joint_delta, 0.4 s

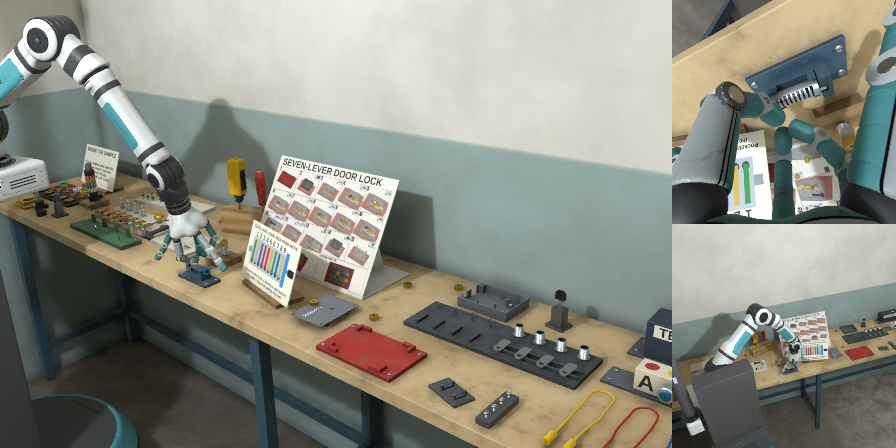R joints 75 47 100 28 30 -101, 267 -533 70, 26 -4 -97, 97 4 26, 8, tips 0 -12 133, 111 -36 131, 7 10 133, -8 9 133, -113 -37 129. Torso joints 748. Base. Camera -876 -1740 750, 77 53 -35, 55 -83 -5

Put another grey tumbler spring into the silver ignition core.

R501502491495506505499t500500500i502499498m500500500r500500500l500500500
